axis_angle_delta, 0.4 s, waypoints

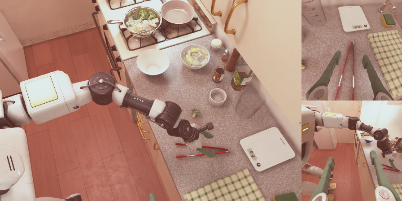R 426 -161 362, 5 94 -35, 98 2 19, 124. L 842 4 90, 60 -25 -76, -38 -93 0, 76. Camera 442 -288 1211, 18 47 -86, 93 -36 -1

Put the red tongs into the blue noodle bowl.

right position: 0.0 0.0 0.0
left position: 1.9 -0.6 -3.5; rotation: -0.01 -0.51 0.86 0.5
